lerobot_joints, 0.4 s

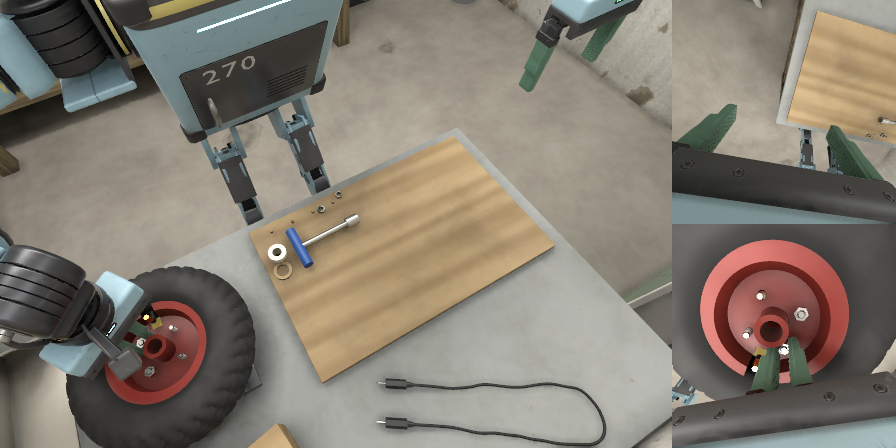R joints 123 70 -103 119 89 -83 12, 428 -346 77, 1 1 -100, 59 -81 0, 12. L joints 139 68 -93 113 107 -104 48, 420 350 245, 0 0 -100, 0 -100 0, 110. Torso joints 423. Base. Camera 675 -144 620, -44 21 -87, 48 87 -3
{"right_j1.pos": 122.8, "right_j2.pos": 70.2, "right_j3.pos": -103.0, "right_j4.pos": 118.6, "right_j5.pos": 89.5, "right_j6.pos": -82.8, "right_j7.pos": 12.0, "right_grip.pos": 11, "left_j1.pos": 139.3, "left_j2.pos": 67.6, "left_j3.pos": -92.6, "left_j4.pos": 113.4, "left_j5.pos": 106.8, "left_j6.pos": -104.5, "left_j7.pos": 47.8, "left_grip.pos": 100, "t1.pos": 422.6, "forward.pos": 0.0, "left.pos": 0.0, "turn_left.pos": 0.0}

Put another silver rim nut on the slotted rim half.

{"right_j1.pos": 121.5, "right_j2.pos": 70.4, "right_j3.pos": -101.6, "right_j4.pos": 118.7, "right_j5.pos": 89.0, "right_j6.pos": -83.1, "right_j7.pos": 35.2, "right_grip.pos": 0, "left_j1.pos": 139.2, "left_j2.pos": 67.6, "left_j3.pos": -92.6, "left_j4.pos": 113.4, "left_j5.pos": 106.7, "left_j6.pos": -104.5, "left_j7.pos": 47.8, "left_grip.pos": 100, "t1.pos": 422.6, "forward.pos": 0.0, "left.pos": 0.0, "turn_left.pos": 0.0}
